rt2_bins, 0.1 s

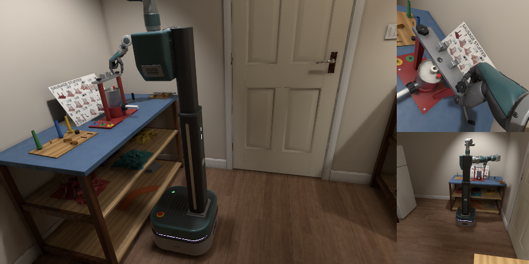R 531 -331 1058, -1 0 -100, 90 43 -1, 24, tips 15 19 125, 15 74 125, 7 44 74, -10 40 65, -22 39 60. Base. Camera -495 1119 1349, 28 -86 -43, -96 -27 -7

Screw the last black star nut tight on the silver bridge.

0 128 127 128 129 129 161 191 128 128 128 128 128 128 128 128 128 128 128 128 128 128 128 128 128 128
